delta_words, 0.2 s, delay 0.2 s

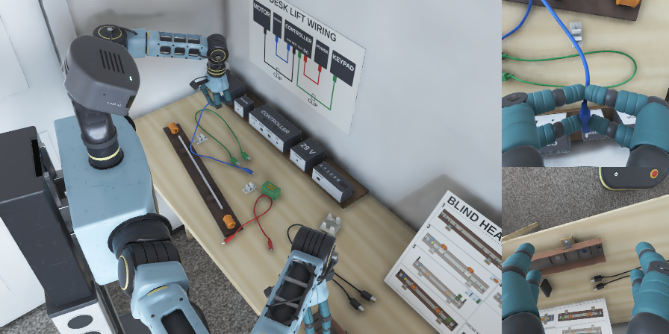R 111 948 497, 0 100 0, -37 0 93, 112, tips 19 -66 131, 19 66 131, -19 66 131, -19 -66 131. L -120 1018 1269, -8 100 6, -54 -9 84, 0, tips 19 6 108, 19 -6 109, -19 -10 107, -19 11 107. Base. Camera 1142, 0 72 69, 100 0 0

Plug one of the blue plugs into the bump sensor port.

R right 0i500500500m500500500r500500500 L right 13 down 85 away 36 tipaway 1t500490492i500516485m500514489r500485488 B500500500
